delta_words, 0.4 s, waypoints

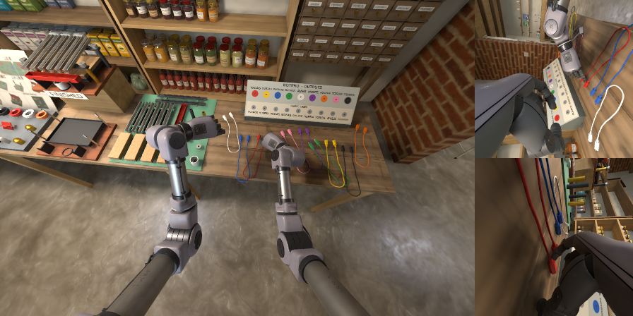R 175 703 462, 25 67 70, -91 -8 40, 45, tips 15 5 122, 24 87 123, 5 44 74, -11 40 66, -27 38 60. L -99 517 401, 10 67 74, -99 14 1, 12, tips 16 -27 109, 23 -66 109, 5 -43 75, -11 -40 66, -27 -38 60. Base. Head 0 63. Camera 1538, 0 89 46, 100 0 0

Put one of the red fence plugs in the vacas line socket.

R right 3 down 6 away 6 close 13t500509488i500491487m500500501r500500501l500500500 L right 0 open 1t500500500i500500500m500500500r500500499l500500499 B500500500
